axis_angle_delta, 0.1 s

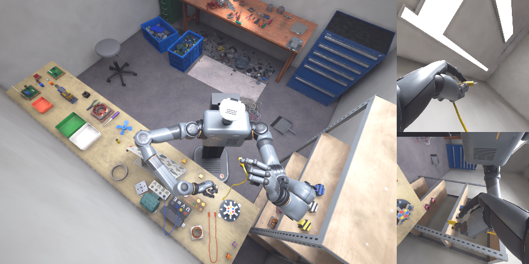R 458 -74 406, 52 64 -57, -77 64 2, 2, tips 23 35 123, 25 66 124, 6 40 64, -13 38 60. L 434 -32 915, -38 -90 -18, 26 9 -96, 0, tips 26 -53 118, 26 -74 125, 6 -40 65, -13 -37 59. Base. Camera 590 -193 1517, -43 2 -90, -1 100 2

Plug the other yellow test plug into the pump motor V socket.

right position: 0.1 1.9 -1.5; rotation: 0.71 -0.56 0.42 2.3; gripper: 0.5; thumb: 0.0 -0.2 0.1; index: 0.0 0.2 0.1; middle: 0.0 0.0 0.0; ring: 0.0 0.0 0.0
left position: 0.0 0.0 0.0; thumb: 0.3 -2.2 -1.6; index: -0.2 2.5 -0.7; middle: 0.0 0.0 0.0; ring: 0.0 0.0 0.0
base: 0.0 0.0 0.0
